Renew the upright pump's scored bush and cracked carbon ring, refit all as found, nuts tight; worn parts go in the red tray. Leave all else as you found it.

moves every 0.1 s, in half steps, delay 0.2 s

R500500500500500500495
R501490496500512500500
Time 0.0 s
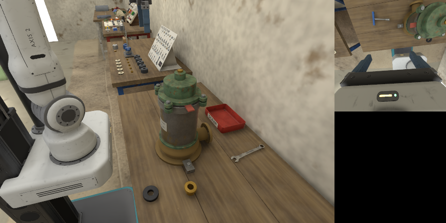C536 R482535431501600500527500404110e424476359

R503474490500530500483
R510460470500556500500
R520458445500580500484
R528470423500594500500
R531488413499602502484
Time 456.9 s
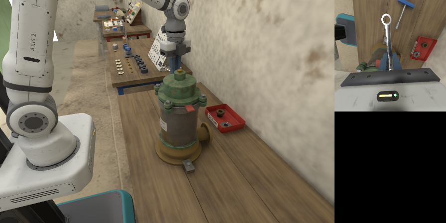C536 R512576420500600500584500555013e439484373

R501502496
R502504494501500498500
R503504492
R504500495
R509500502500506500500
R515500507500514500500
R521500509500524500500
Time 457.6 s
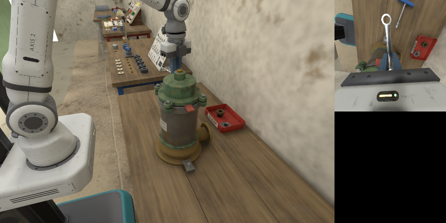C536 R512576418500600500583499555013e439484373

R523498510500532500500
R526500509500536500500
R528500506500536500500
R526500502500532500500
R521500499501526498500
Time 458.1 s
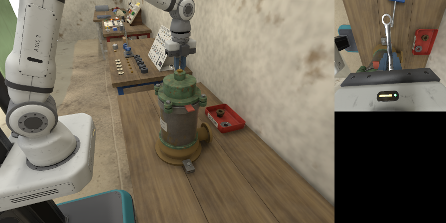C536 R517576421500600500594500534013e443486375

R514498495500516497500
R507498490
R503498490
R503500492500502500500
R508500496500516500500
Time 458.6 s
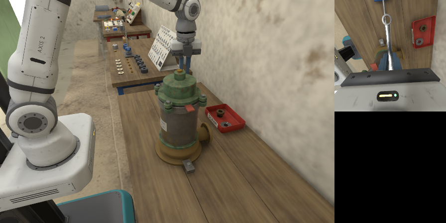C536 R521576420500600500599500514013e445487376

R516500499500530500500
R520500500500536500500
R521498499500538500500
R522498497500540500500
R524498495500540500500
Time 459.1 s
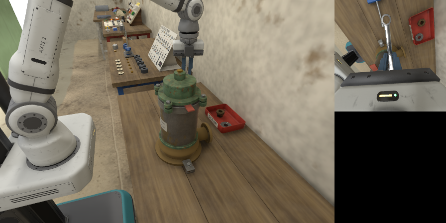C536 R524577419500600500600500498013e447488376

R523498493500542500500
R523498493500542500500
R523500490500542500500
R523500487500540497500
R523500487500542497500
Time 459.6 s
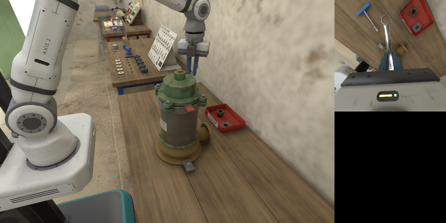C536 R529576419499600500593501464013e451490377

R522500484498542499500
R521500483500542500500
R520500480498542499500
R521500479498544499500
R520500477498544499500
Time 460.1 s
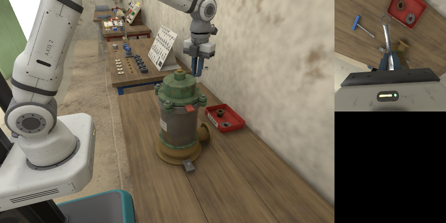C536 R533576416499600501576501436013e454492376

R518500476498544499500
R517500475498544499500
R515500474498544499500
R513500473497544498500
R513500470497546498500
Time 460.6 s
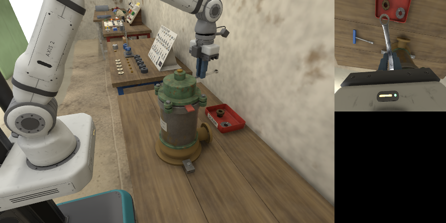C536 R537576413499600501550501414014e456492375

R512500469497546500500
R508500466497546500500
R506498466496546499500
R504498465496546499500
R504498465497544500500
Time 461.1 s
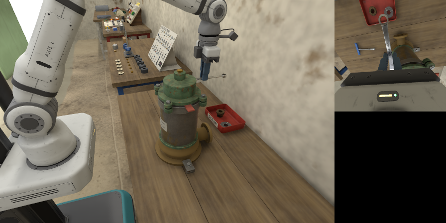C536 R539576408499600502518502402014e457492373

R502498471497530500500
R501498478496516499500
hold
hold
R500498490496492499500
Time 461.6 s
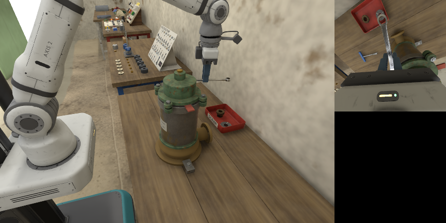C536 R540577405500600502495502400014e456492371

R503498500496480499500
R515498504497484500500
R525496507
R525484507
R519470502498496499500
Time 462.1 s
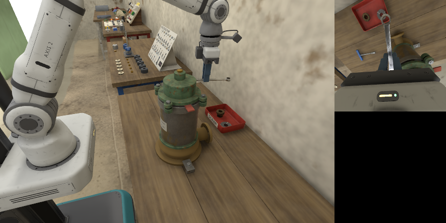C536 R541576405500600501504501400013e458493372

R523478493498494499500
R536502482500494500500
R552534472502492501500
R561556463501488498500
R563572457501486498500
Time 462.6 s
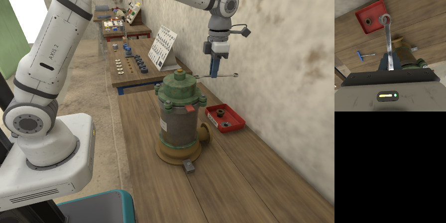C536 R548573404500600500507500400013e463496373

R561580456498486499500
R558584457498486499500
R554586459501486498500
R551586456501486498500
R547586455500486500500
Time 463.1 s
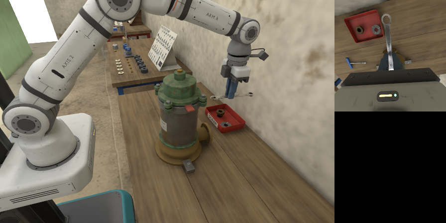C536 R564592394500600500519500402013e477508371

R546588457498486499500
R543592457500486497500
R540592458501486498500
R537592458500486500500
R532590462498488499500
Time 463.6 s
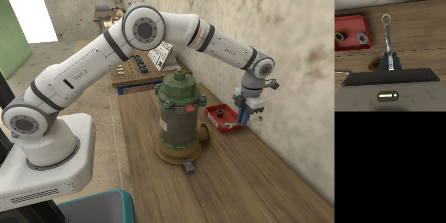C536 R577615383500600500532500405013e491525367

R524586468498488499500
R514568478501490498500
R507550488501494498500
R501532496
R500526500
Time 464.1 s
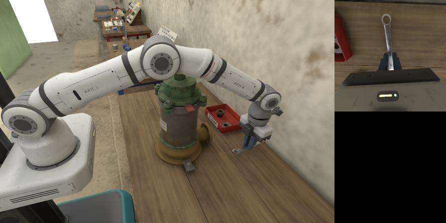C536 R584638374500600500542500409013e500542363

R500524500
R500522500500500500513
R499512502
hold
hold
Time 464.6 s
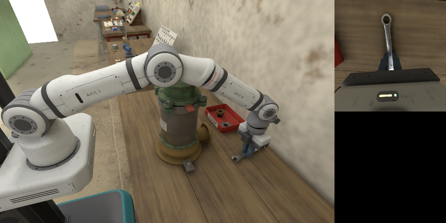C536 R585645373500600500543500410016e501547363

hold
hold
R500480500
R498458499500500500505
R491434498
R482418497500500500508
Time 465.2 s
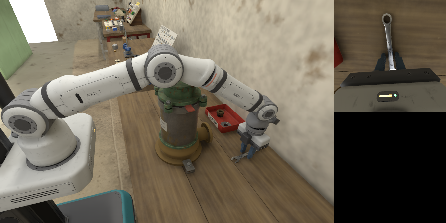C536 R585645373500600500543500410026e501546363

R472404497
R465396496500500500506
R462392496
R461394495499500502506
R458394496
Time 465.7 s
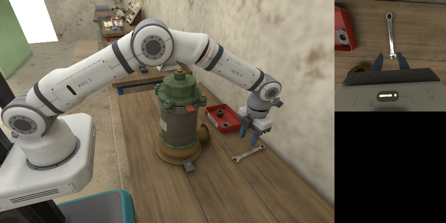C536 R579623372501600500543500410043e494529362

R458396496502500501506
R458396496
R459398494499500502504
R461408495499500502500
R462422496
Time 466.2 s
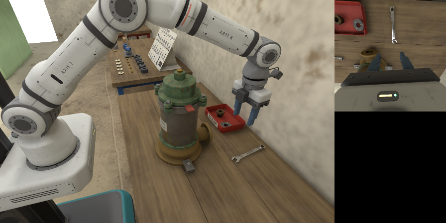C536 R569596371501600501543500410055e480509361

R472450497
R481474498
hold
R497498500
hold
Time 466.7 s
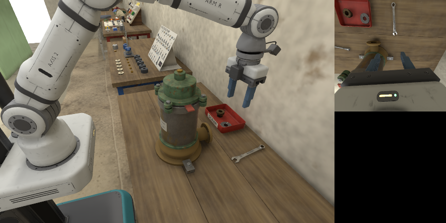C536 R560579370500600500543500410059e470500360

hold
hold
hold
hold
hold
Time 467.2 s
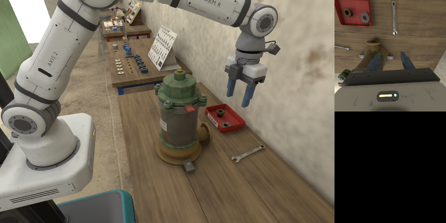C536 R560579370500600500543500410059e470499360

hold
hold
hold
hold
hold
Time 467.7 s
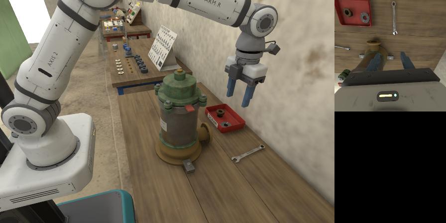C536 R560579370500600500543500410059e470499360

done
